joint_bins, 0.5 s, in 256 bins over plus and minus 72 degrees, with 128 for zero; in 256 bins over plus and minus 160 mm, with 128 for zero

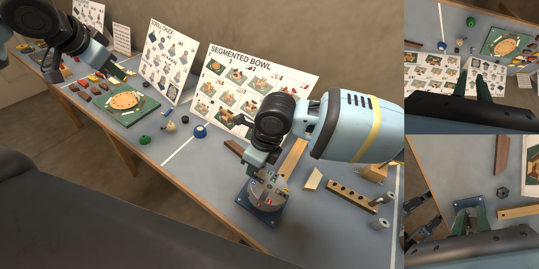R joints 102 18 -98 99 87 -81 -169, 425 -27 107, 0 1 -100, 94 -34 0, 21. L joints 147 77 -118 121 82 -72 25, 467 381 315, 57 -1 -82, 30 94 19, 21. Torso joints 493. Base. Head 19 48. Camera 121 26 555, 64 21 -74, 32 -95 0

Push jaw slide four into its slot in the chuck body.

138 130 133 133 138 122 146 70 128 128 128 128 128 128 128 50 128 128 128 128 128 128
